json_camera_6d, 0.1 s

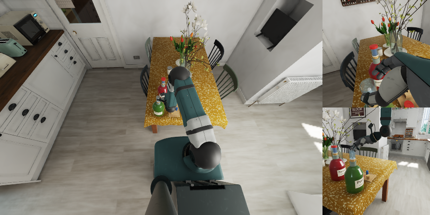R -14 -98 1027, -67 -3 74, 51 -75 43, 48, tips 18 13 124, 22 76 126, 5 76 125. Camera 1149, 0 -50 -87
{"arm": {"position": [-0.014, -0.098, 1.027], "rotation": [-0.542, -0.665, -0.513, 0.512, -0.746, 0.427], "gripper": 0.048, "thumb": [0.018, 0.013, 0.124], "index": [0.022, 0.076, 0.126], "middle": [0.005, 0.076, 0.125]}}

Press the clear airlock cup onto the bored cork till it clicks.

{"arm": {"position": [0.001, -0.101, 1.006], "rotation": [-0.535, -0.676, -0.507, 0.531, -0.736, 0.421], "gripper": 0.068, "thumb": [0.016, 0.005, 0.124], "index": [0.021, 0.087, 0.126], "middle": [0.005, 0.087, 0.125]}}
